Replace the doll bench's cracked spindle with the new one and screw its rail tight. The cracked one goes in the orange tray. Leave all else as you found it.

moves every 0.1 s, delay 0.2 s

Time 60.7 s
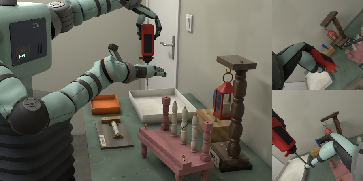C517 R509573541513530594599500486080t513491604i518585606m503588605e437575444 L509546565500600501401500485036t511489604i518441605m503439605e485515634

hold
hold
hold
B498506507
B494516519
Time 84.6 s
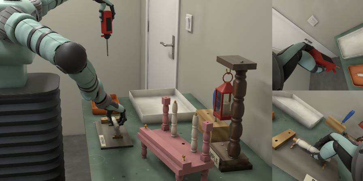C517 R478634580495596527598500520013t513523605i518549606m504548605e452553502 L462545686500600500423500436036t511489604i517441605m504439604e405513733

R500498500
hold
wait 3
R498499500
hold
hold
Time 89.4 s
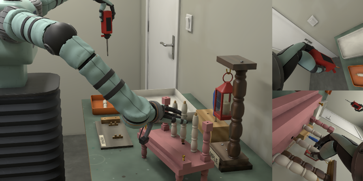C517 R536604514593534514486496599012t514523605i519549606m503548605e447538494 L462545685500600500423500436036t510489604i517441605m504439604e405513733

hold
hold
R500499501498499500500
R500501502497498499500
R499503502 Lt503474495i500515496
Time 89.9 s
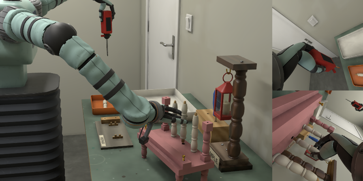C517 R536604514593534514487496599012t514523605i519549606m503548605e447538494 L462545685500600501423500436036t510489604i517441605m504439604e405513733

R499504501
R499502500t501513496m500498499
hold
hold
hold
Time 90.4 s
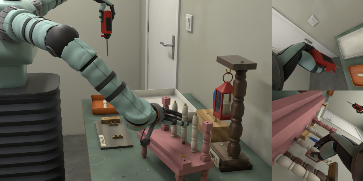C517 R536606514593533515485499599012t513523605i519549606m503548605e448540495 L462545685500600500423500436036t510489605i518441605m504439604e405513733

hold
R498498501
hold
hold
R499503501500500501500
R498508501t501509497i499493497
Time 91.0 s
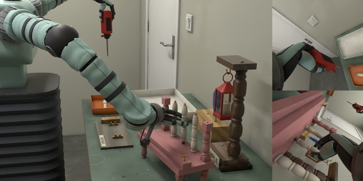C517 R536606515593533515485499599012t513524605i519549606m503548605e448539495 L462545685500600500423500436036t510489605i518441605m504439604e405513733

R498505500t500503499i499497499m500499499
R499500500t500499500i500501500m500501500
Rt500499500i500502500m500502500
Rt500499500i500502500m500503500 Lt503473494i499514496
Rt500498500i500502500m500503500
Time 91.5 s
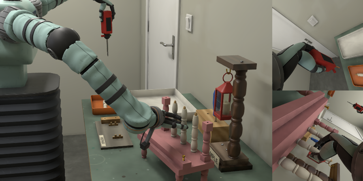C517 R536609515593534515485499599014t513522604i518550606m503548605e448541496 L462545685500600500423500436036t510489605i518441605m504439604e405513733

Rt500495500i500507500m500507500
Rt500490500i500512500m500513500
Ri500512500m500512500
Rt500496500
Ri499503499
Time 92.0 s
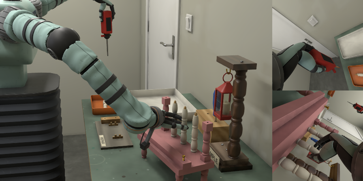C517 R536609515593534515485499599027t513517605i518557606m503556605e448541496 L462545685500600501423500436036t510489605i517441605m504439604e405513733

Rt500501500
Rt500501500
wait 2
R486494499
R473490499t500497500i500503500m500503500
R463491506t500496500i500504500m500504500
